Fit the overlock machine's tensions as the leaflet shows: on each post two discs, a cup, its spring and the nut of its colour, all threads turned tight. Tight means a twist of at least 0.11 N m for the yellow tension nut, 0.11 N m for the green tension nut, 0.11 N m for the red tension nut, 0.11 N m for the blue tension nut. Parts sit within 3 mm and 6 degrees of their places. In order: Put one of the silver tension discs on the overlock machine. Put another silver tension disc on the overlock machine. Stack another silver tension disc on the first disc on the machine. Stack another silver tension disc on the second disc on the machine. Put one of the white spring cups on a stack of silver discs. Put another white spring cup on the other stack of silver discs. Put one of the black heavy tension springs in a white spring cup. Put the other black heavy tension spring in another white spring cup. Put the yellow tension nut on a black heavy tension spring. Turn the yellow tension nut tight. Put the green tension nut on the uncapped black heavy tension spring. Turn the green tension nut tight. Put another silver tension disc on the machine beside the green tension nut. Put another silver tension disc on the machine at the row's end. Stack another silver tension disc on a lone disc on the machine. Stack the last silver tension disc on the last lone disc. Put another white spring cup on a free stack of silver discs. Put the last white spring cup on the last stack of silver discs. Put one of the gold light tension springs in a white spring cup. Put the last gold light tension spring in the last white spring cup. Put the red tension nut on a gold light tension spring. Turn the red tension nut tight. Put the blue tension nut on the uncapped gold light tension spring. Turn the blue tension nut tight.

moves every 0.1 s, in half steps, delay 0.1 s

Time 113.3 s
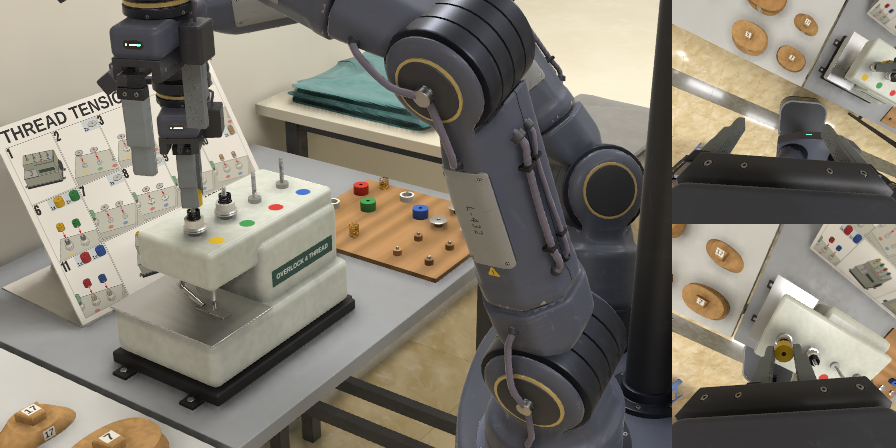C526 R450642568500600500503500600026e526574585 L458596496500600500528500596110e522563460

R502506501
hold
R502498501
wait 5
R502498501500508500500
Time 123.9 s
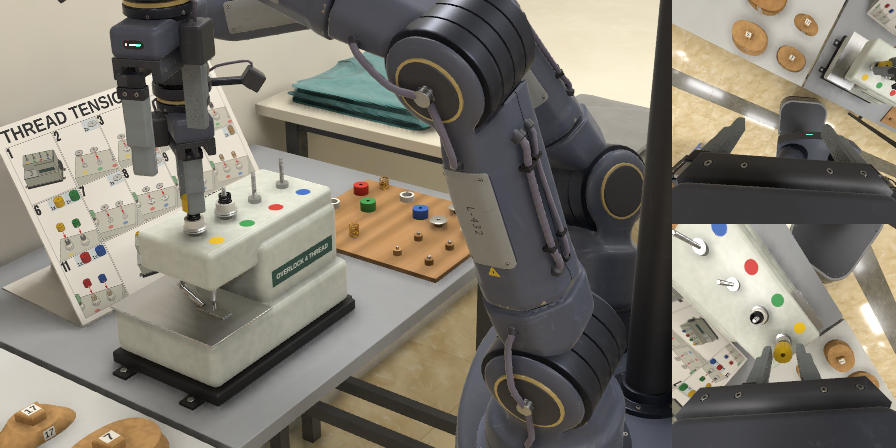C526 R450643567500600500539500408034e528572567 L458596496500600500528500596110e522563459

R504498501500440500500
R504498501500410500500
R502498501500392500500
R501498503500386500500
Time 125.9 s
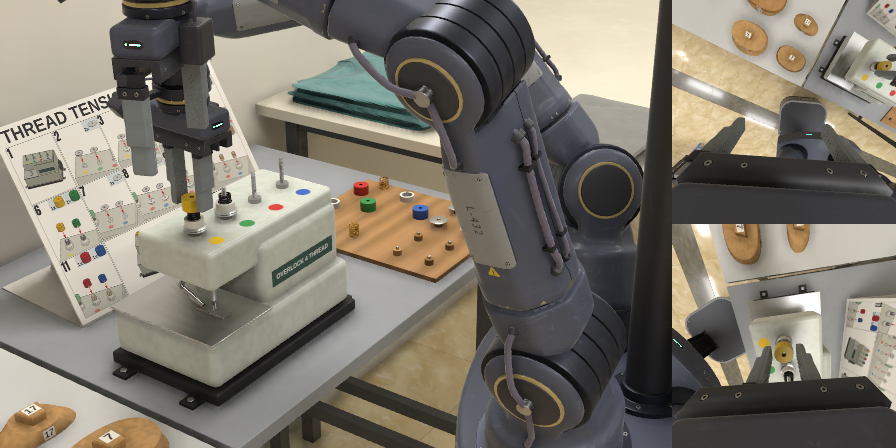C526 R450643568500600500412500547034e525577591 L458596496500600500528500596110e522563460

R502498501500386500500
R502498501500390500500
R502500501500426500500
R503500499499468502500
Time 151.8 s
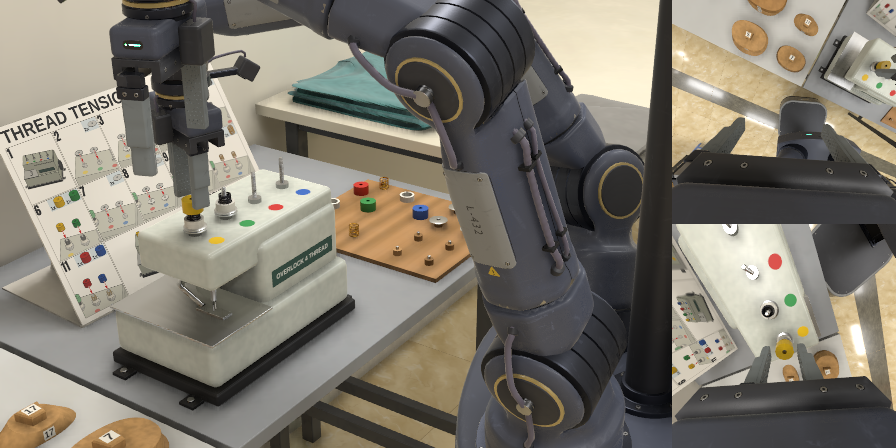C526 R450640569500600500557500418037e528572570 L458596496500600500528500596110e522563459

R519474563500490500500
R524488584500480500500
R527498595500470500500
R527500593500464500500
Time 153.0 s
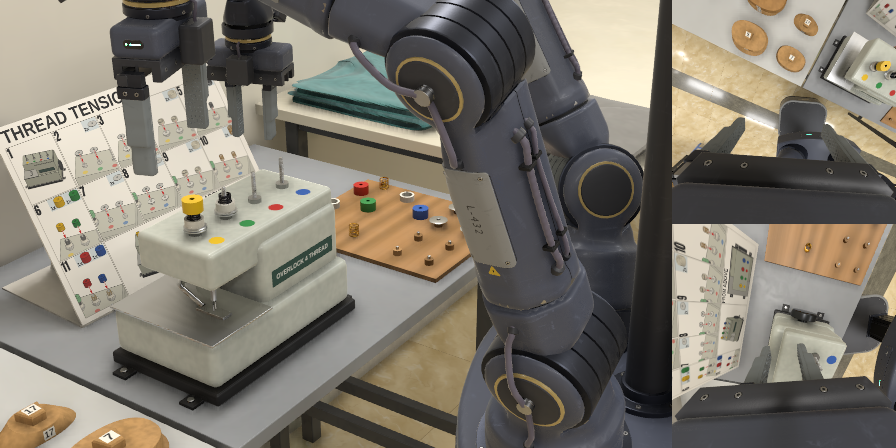C526 R468641622500600499597500475037e541568596 L458596497500600500528500596110e522563459

R543534580502460501500
R544538576502460501500
R546540572500462500500
R548546573500462500500
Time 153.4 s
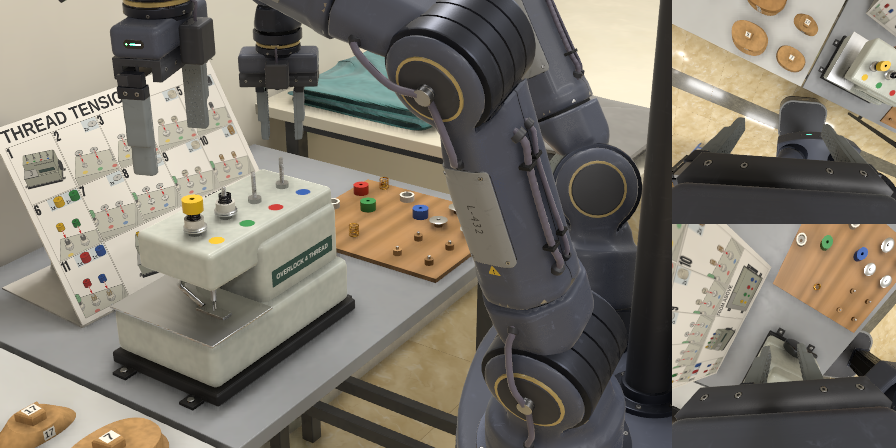C526 R477650639500600499600500503037e544570603 L458596497500600500528500596110e522563459

R549548569502460501500
R550550567502460501500
R550550566500460500500
R550552566500460500500
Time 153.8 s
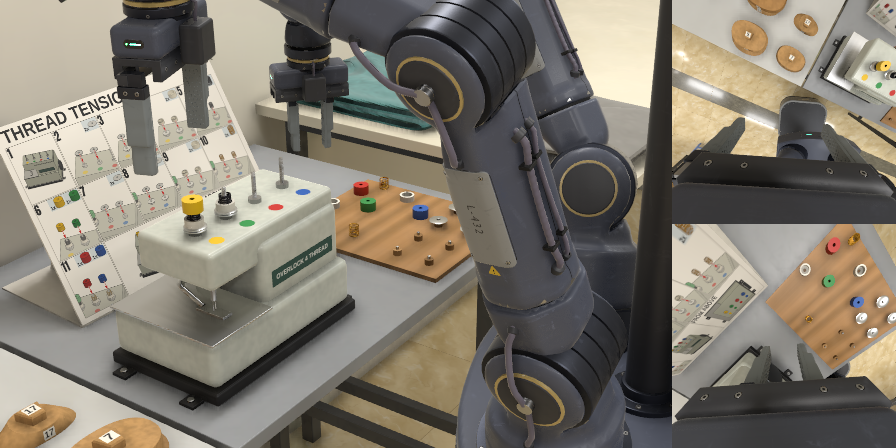C526 R487660653500600499595501532037e546572610 L458596497500600500528500596110e522563459

R547550562500460500500
R548550565503460499500
R550552566503460499500
R548552565500460500500
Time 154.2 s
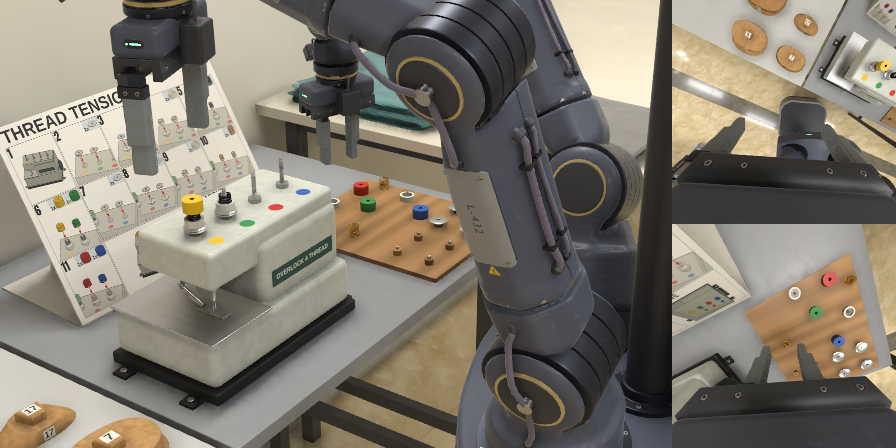C526 R499673669500600499580500561037e546577618 L458596497500600500528500596110e522563460

R548552565500462500500
R544552559502462501500
R532554540502468501500
R516550521502476501500
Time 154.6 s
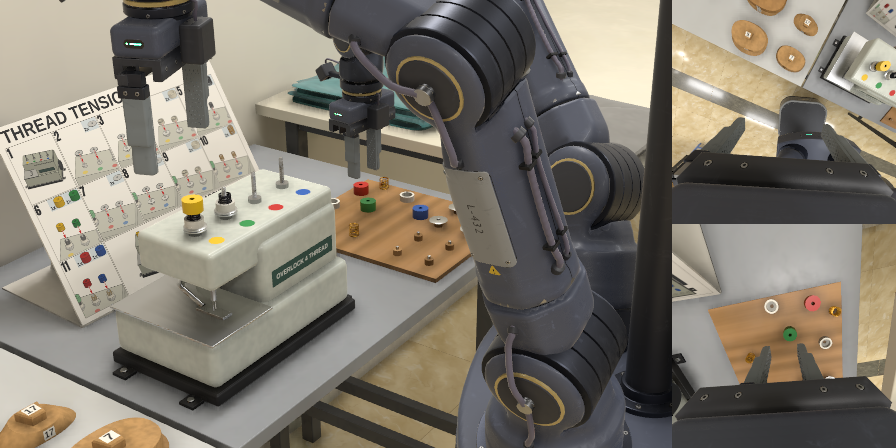C526 R506685679500600499562500578037e547583626 L458595497500600500528500596110e522563460

R508538507500486500500
R504520501
R501510498
R501504498
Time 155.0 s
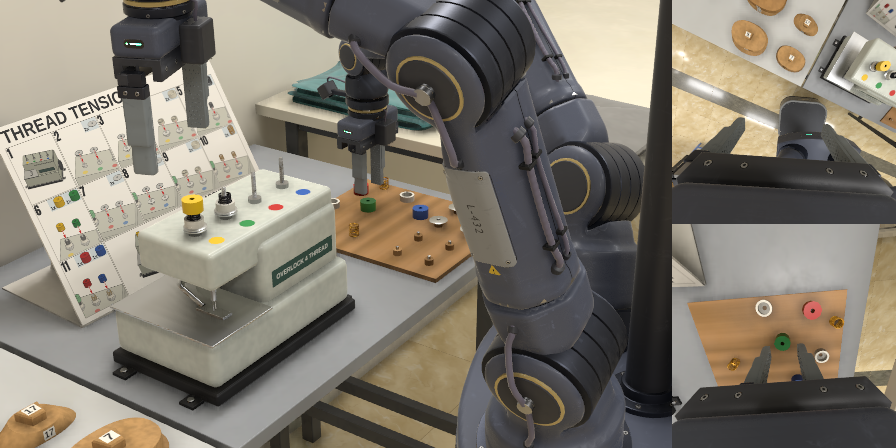C526 R507689680500600499559500581037e546586629 L458595497500600500528500596110e522563460

R501500498
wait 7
R501498498
hold
hold
R501504496
R500512496
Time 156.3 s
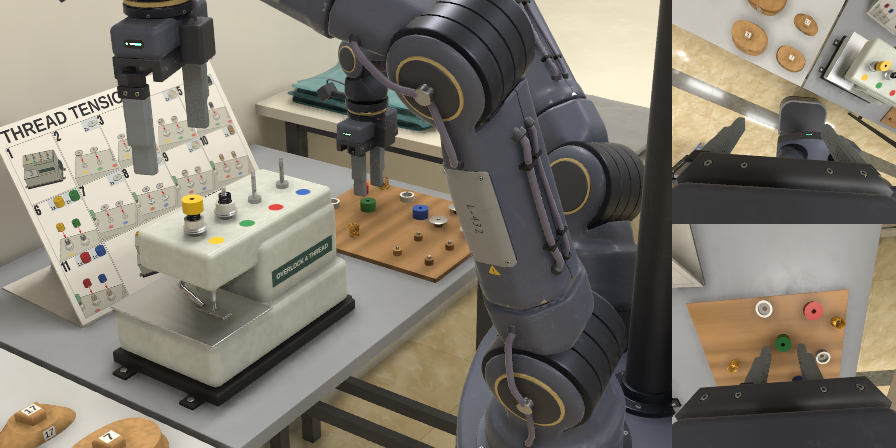C526 R507690680500600499559500581037e546586629 L458595497500600500528500596110e522563460

R500524496
R501532498
R501530498
R501520498
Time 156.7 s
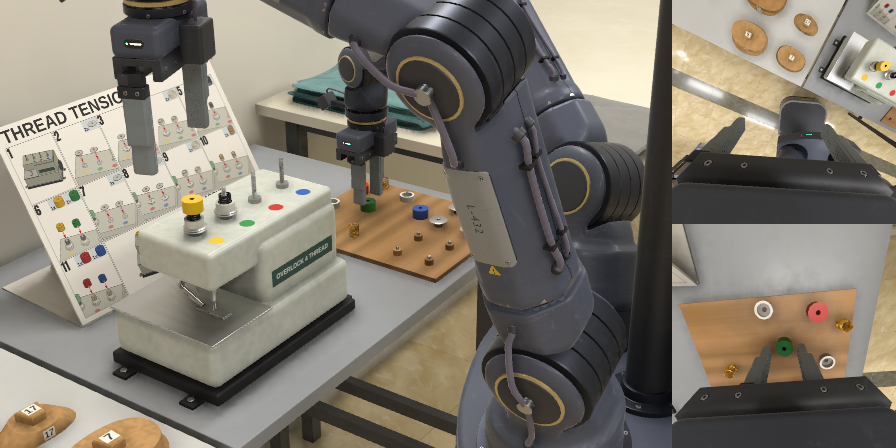C526 R506696679500600499559500581037e544589630 L458596497500600500528500596110e522563460

R501508498
hold
hold
R501498498500500500481
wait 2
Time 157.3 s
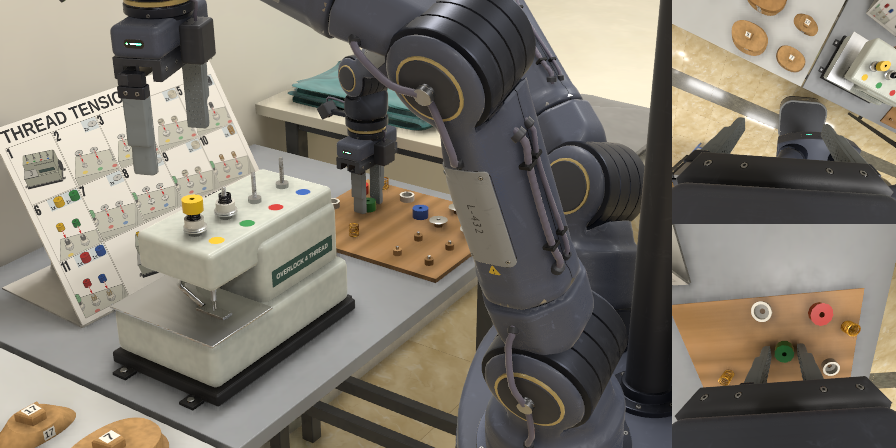C526 R506697679500600499559500581037e543589631 L458595497500600500528500596110e522563460

hold
hold
hold
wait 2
R503486499502500501490
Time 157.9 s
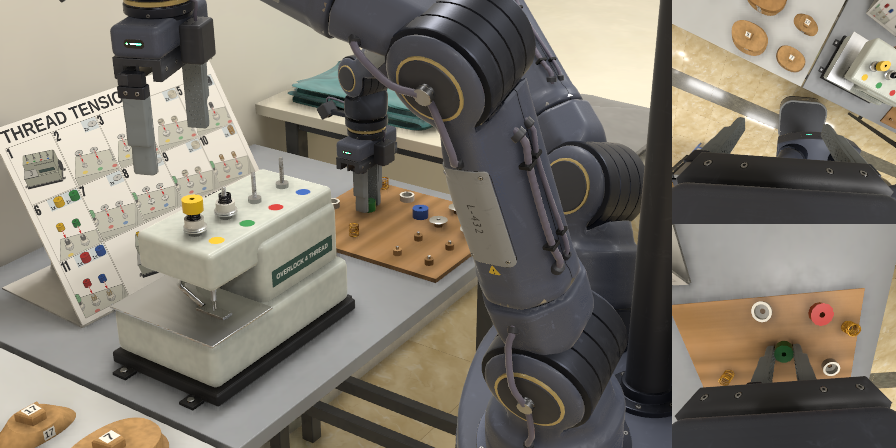C526 R506697679500600499559500581026e543589631 L458595497500600500528500596110e522563460

R501472498
R496448492
R489428483
R476418461500498500500
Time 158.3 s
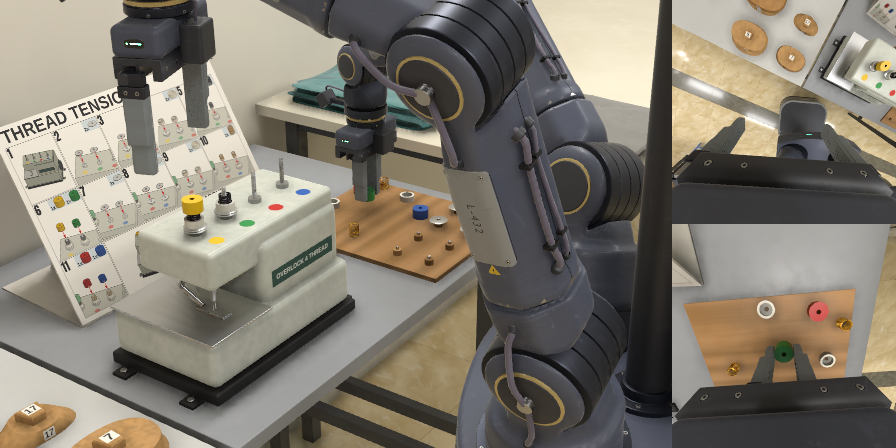C526 R505686677500600500559500581026e546584627 L458595497500600500528500596110e522563460

R460420440498496499500
R453424431498494499500
R451428431500492500500
R452428429500492500500
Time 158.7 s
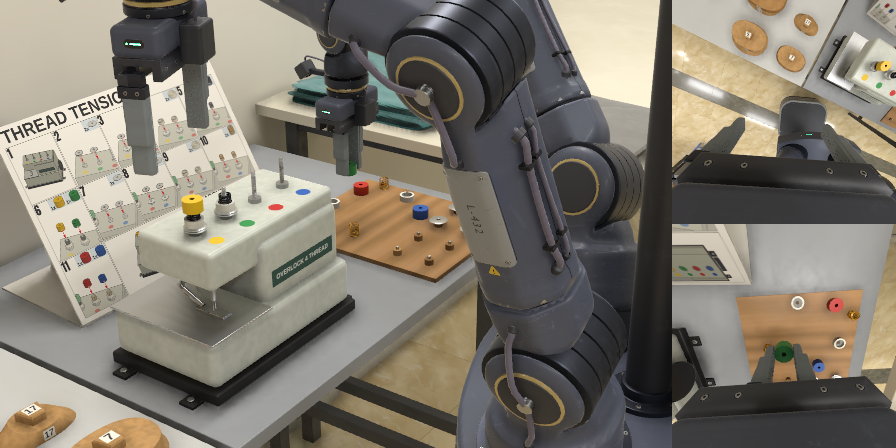C526 R495670663500600500555500583026e548577619 L458596497500600500528500596110e522563460

R451428426500492500500
R450428428500492500500
R450428428500492500500
R452432427498492499500
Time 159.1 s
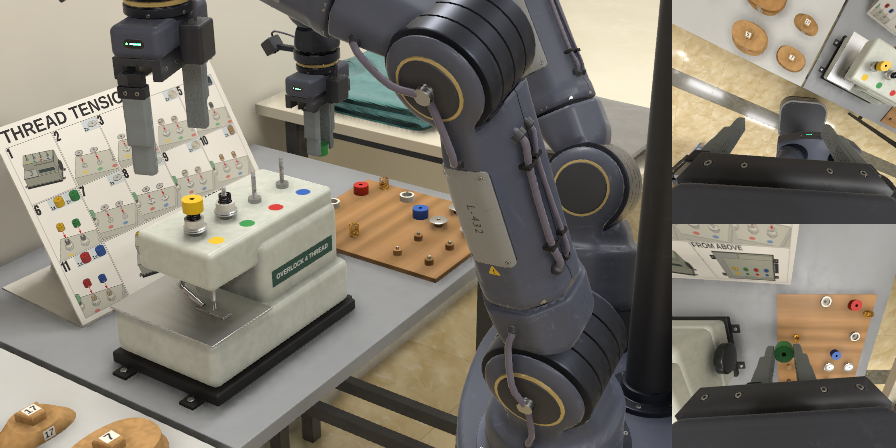C526 R484655648500600500550500586026e548572612 L458596497500600500528500596110e522563460

R453434425500492500500
R453438419500492500500
R455444413500492500500
R458452407497492501500
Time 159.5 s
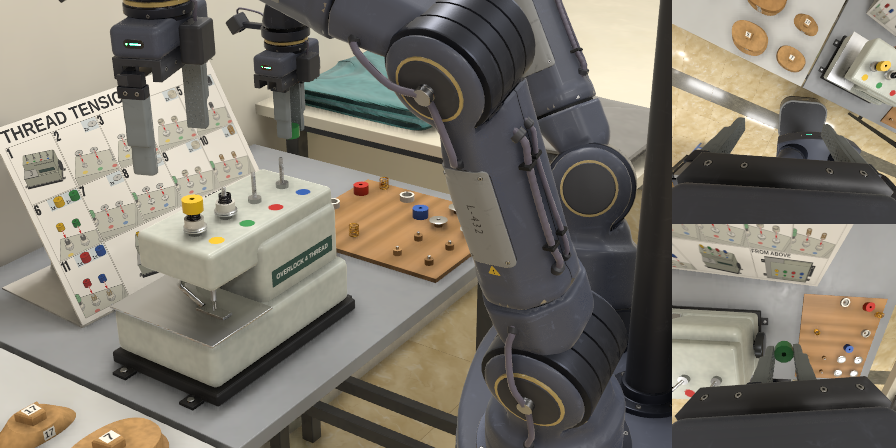C526 R475644634501600500546500589026e547570606 L458596497500600500528500596110e522563460

R461458403499492502500
R464466401500494500500
R467472398500494500500
R469482395500492500500
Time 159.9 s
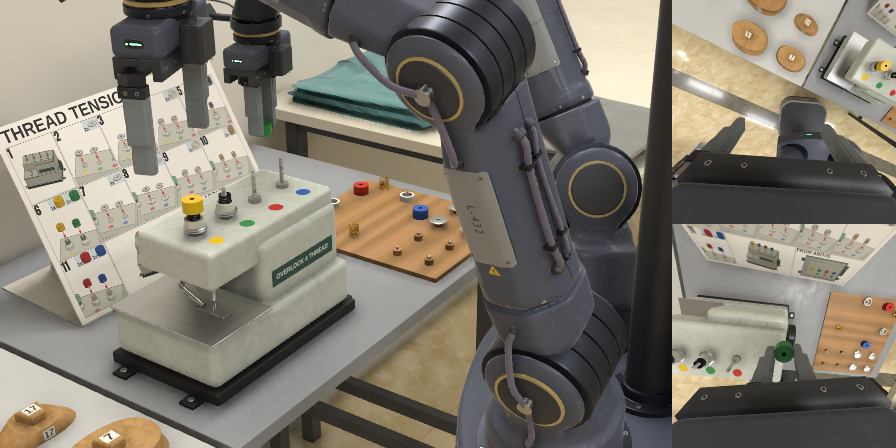C526 R467637613500600500542500591026e544569600 L458596497500600500528500596110e522563460

R472488391500492500500
R475494390498494499500
R479498396497496501500
R483502408499496502500
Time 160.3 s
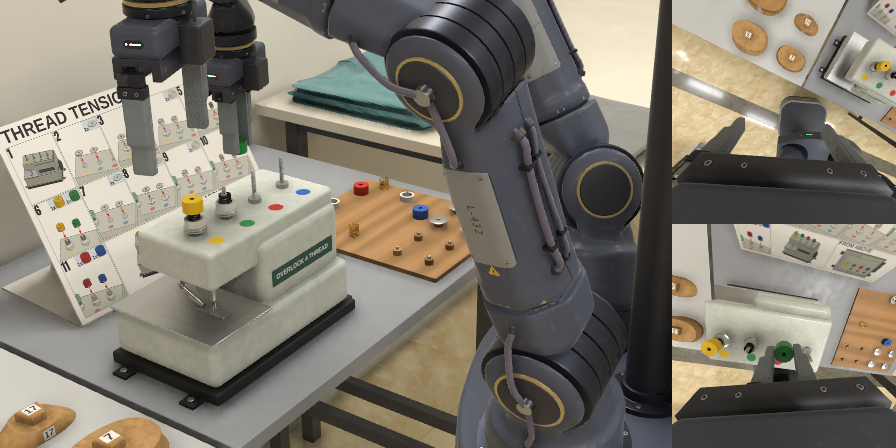C526 R461636588500600500537500593026e539568594 L458596497500600500528500596110e522563460

R486506422
R490512452
R496514477
R500512494
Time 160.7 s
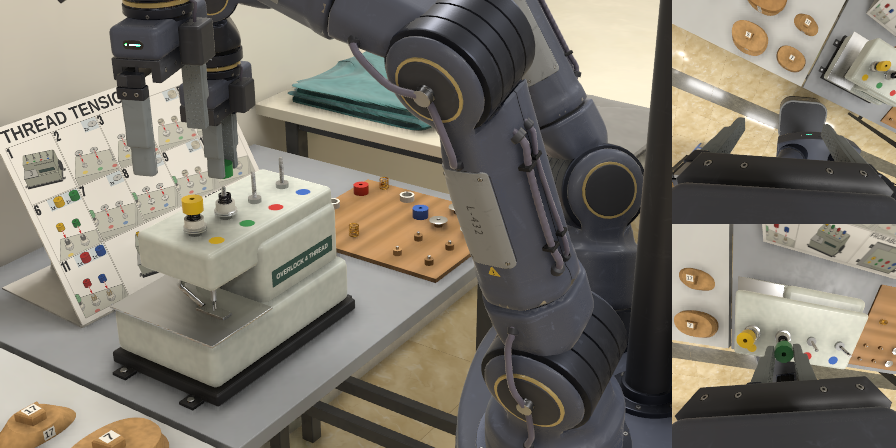C526 R459638579500600500536500593026e536569590 L458596496500600500528500596110e522563460

R503506499
hold
R502500501
hold
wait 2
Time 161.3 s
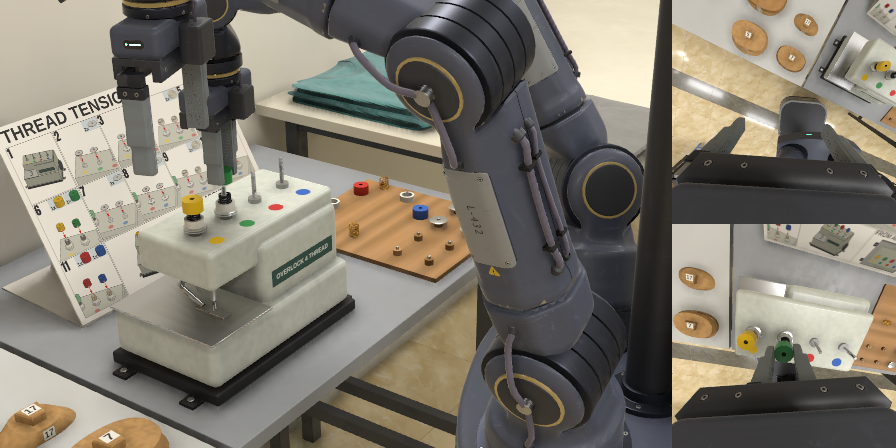C526 R459639579500600500536500593026e536569590 L458596496500600500528500596110e522563459

hold
hold
hold
R504498501
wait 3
R502500501
R502502501
R503504499
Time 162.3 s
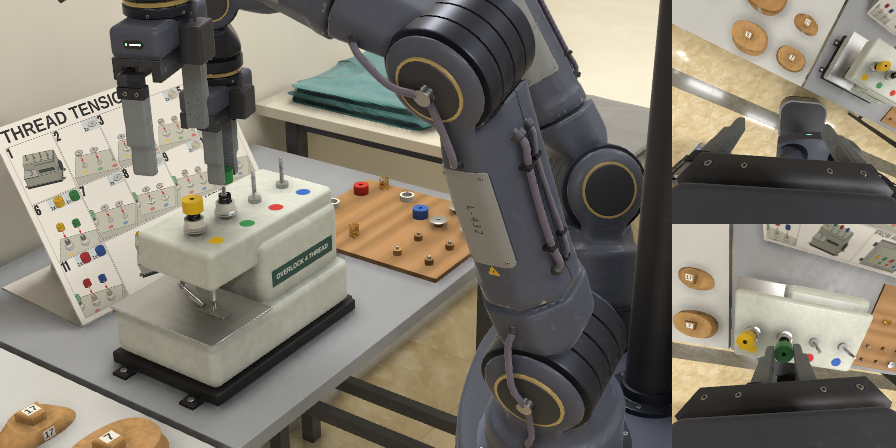C526 R459639579500600500536500593026e536569590 L458596496500600500528500596110e522563459

R503506499
R503508499
R502510501
R502510501
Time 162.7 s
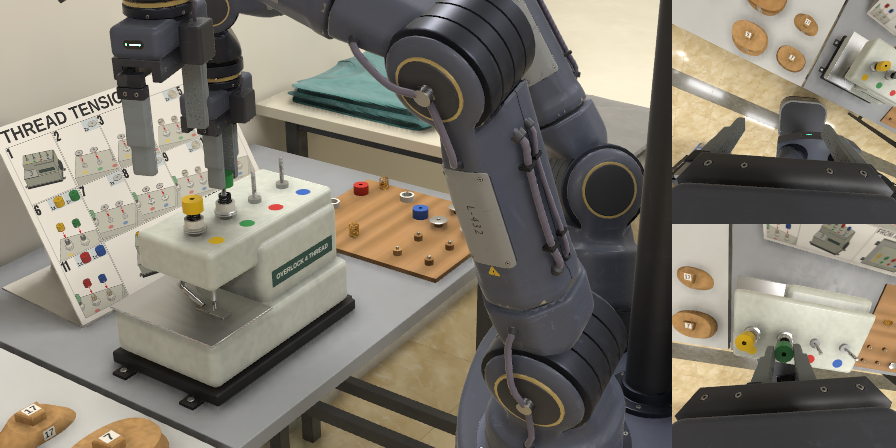C526 R459641579500600500536500593026e536569590 L458596496500600500528500596110e522563459

R502510501
R502508501
R502506501
R502498501
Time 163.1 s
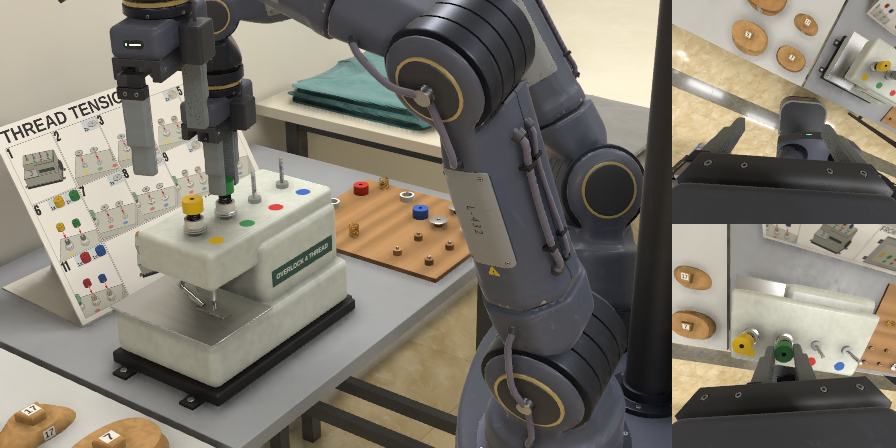C526 R459643579500600500536500593026e535569590 L458596496500600500528500596110e522563459

hold
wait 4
R502498501500544500500
R502498501500588500500
R502498501500610500500
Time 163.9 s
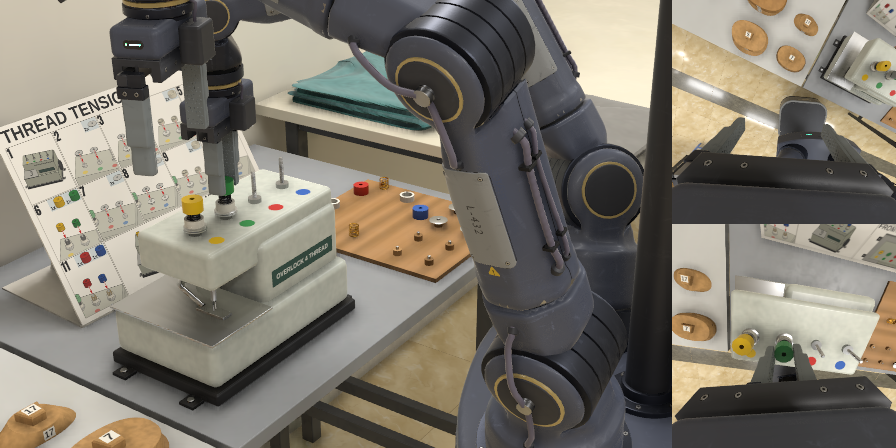C526 R459643579500600500562500578026e535569588 L458596496500600500528500596110e522563460

R502498501498610499500
R502498501498608499500
R502498501500610500500
R504498501500610500500
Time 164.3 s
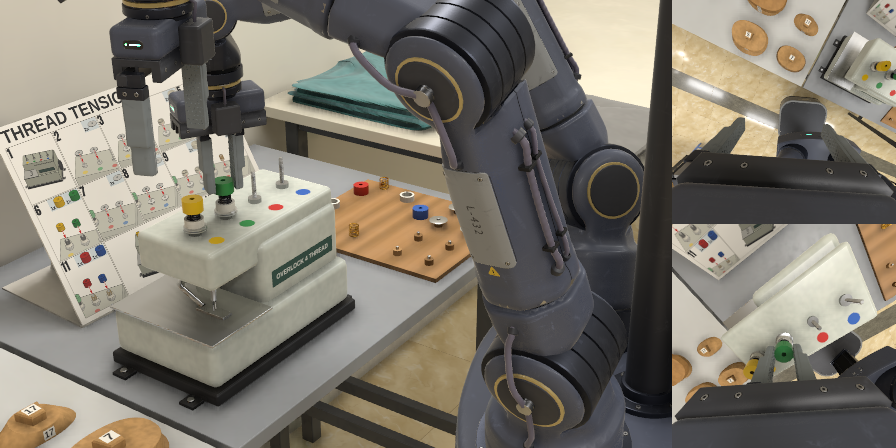C526 R459643579500600499598500521025e536568583 L458596496500600500528500596110e522563459

R504498501500610500500
R504498501500610500500
R504498501500606500500
R504500501500608500500
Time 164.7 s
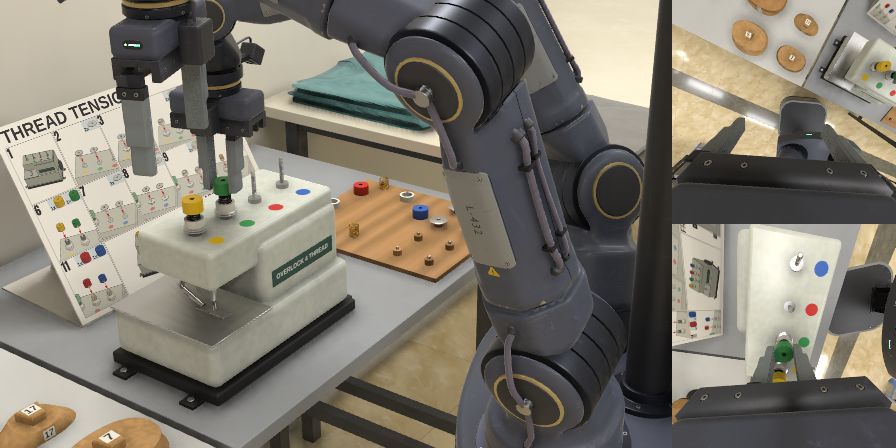C526 R458643579500600500583500445025e536567578 L458596496500600500528500596110e522563459

R504500501500610500500
R504500501500610500500
R506500502501602498500e493504455
R506498500501564498500
